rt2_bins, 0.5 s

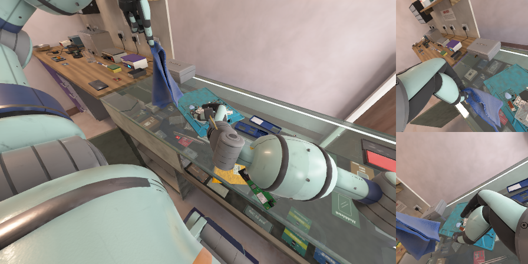R 411 270 139, 15 94 -32, 99 -16 0, 24, tips 15 20 124, 15 75 126, 7 43 74, -10 40 66. L 399 448 319, 13 -6 -99, -41 -91 0, 0, tips 16 -39 124, 16 -56 124, 6 -45 63, -10 -44 55. Camera 112 49 416, 55 42 -72, 60 -80 -1

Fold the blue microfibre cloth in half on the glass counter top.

0 128 128 128 128 128 128 191 128 128 128 128 128 128 128 128 128 128 128 128 128 128 128 128 128 128 255 128 128 128 128 128 128 128 128 128 128 128 128
